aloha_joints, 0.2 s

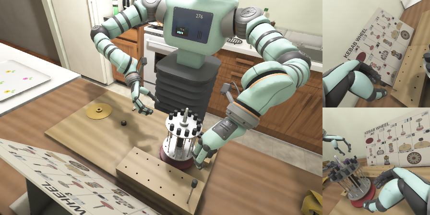R joints 56 42 -67 103 -146 30 -79, 474 44 144, -15 88 -45, 98 7 -18, 40, tips 13 13 105, 18 66 105, 3 66 105. L joints 65 52 -42 66 97 -75 16, 641 282 205, 0 -1 -100, -90 43 0, 22, tips 13 -22 105, 18 -56 105, 3 -57 105. Torso joints 342. Base. Camera 914 287 541, -71 -34 -62, -48 87 7
[1.130, 0.900, -0.741, 1.143, 1.687, -1.307, 0.277, 0.27, 0.013, -0.022, 0.105, 0.018, -0.056, 0.105, 0.003, -0.057, 0.105, 0.973, 0.738, -1.171, 1.800, -2.545, 0.524, -1.387, 0.50, 0.013, 0.013, 0.105, 0.018, 0.066, 0.105, 0.003, 0.066, 0.105, 0.342, 0.000, 0.000, 0.000]

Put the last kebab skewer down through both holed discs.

[1.187, 0.789, -0.764, 0.937, 1.601, -1.245, 0.255, 0.28, 0.013, -0.021, 0.105, 0.018, -0.056, 0.105, 0.003, -0.057, 0.105, 0.972, 0.738, -1.170, 1.803, -2.548, 0.527, -1.385, 0.50, 0.013, 0.013, 0.105, 0.018, 0.066, 0.105, 0.003, 0.066, 0.105, 0.342, 0.000, 0.000, 0.000]
